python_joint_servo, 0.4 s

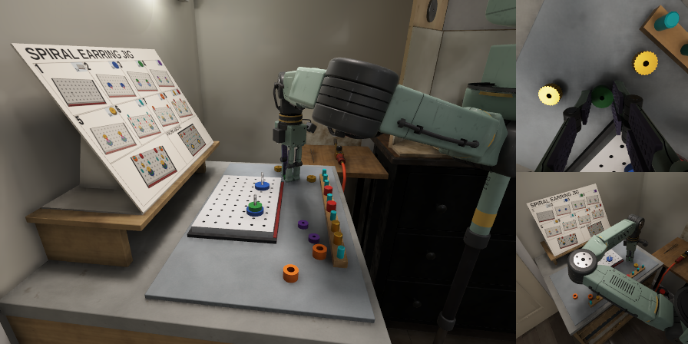R joints -35 106 87 115 74 86 64, 626 -179 29, 0 0 -100, -60 80 0, 27. Torso joints 618. Base. Camera 601 588 345, 14 -91 -38, -99 -14 -1
arm.servo_j([-0.610, 1.855, 1.513, 2.004, 1.288, 1.504, 1.109])
arm.gripper.move(0.027)
torso.move(0.618)
base.move(0.000, 0.000, 0.000)

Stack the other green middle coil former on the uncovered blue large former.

arm.servo_j([-0.614, 1.866, 1.492, 1.995, 1.268, 1.520, 1.117])
arm.gripper.move(0.000)
